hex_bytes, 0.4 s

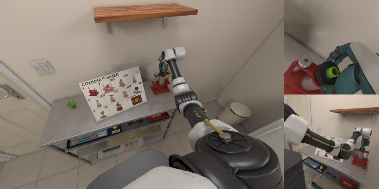R 169 489 692, 0 100 2, -30 -2 95, 48, tips 14 14 124, 26 76 125, 6 77 125, -10 43 56, -22 42 51. Base. Head -27 48. Camera 698, 0 75 67, 100 0 0

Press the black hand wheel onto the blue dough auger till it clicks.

8067F9851800800800B9679B52D93E83896F87380E96A892800800800800800800800800800800800
